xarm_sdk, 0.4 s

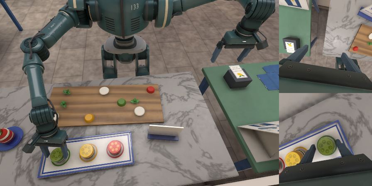R 696 -293 912, 42 -4 -91, -11 -99 -1, 68. L 400 448 1149, 0 0 -100, 0 -100 0, 110. Base. Camera 870 27 1585, -57 6 -82, 6 100 3
right.set_servo_cartesian([695.6, -292.6, 911.7, -179.5, -24.8, -6.4])
right.set_gripper_position(527)
left.set_servo_cartesian([399.5, 448.0, 1148.9, 180.0, 0.0, 0.0])
left.set_gripper_position(850)
base.move(0.0, 0.0, 0.0)

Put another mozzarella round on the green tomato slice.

right.set_servo_cartesian([694.0, -292.9, 923.6, -179.5, -24.9, -6.4])
right.set_gripper_position(571)
base.move(0.0, -0.2, 0.0)
